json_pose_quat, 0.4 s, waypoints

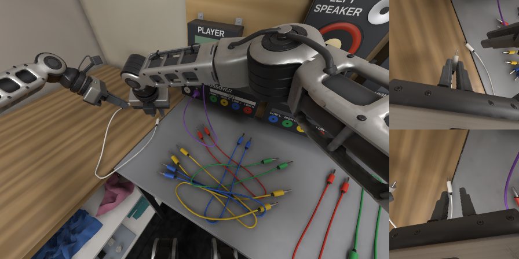R 521 134 871, 35 1 -94, 3 -100 0, 24. L 550 258 888, 20 -62 -76, -87 -47 15, 10. Base. Head 0 49. Camera 118 0 1243, 66 0 -75, 0 -100 0
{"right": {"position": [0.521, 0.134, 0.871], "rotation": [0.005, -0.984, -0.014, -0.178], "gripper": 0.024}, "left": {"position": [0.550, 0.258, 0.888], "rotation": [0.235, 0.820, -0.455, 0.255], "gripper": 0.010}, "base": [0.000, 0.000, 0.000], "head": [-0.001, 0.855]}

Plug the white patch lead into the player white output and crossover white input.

{"right": {"position": [0.525, 0.148, 0.844], "rotation": [0.005, -0.970, -0.014, -0.242]}, "left": {"position": [0.550, 0.258, 0.887], "rotation": [0.233, 0.820, -0.456, 0.254], "gripper": 0.000}}
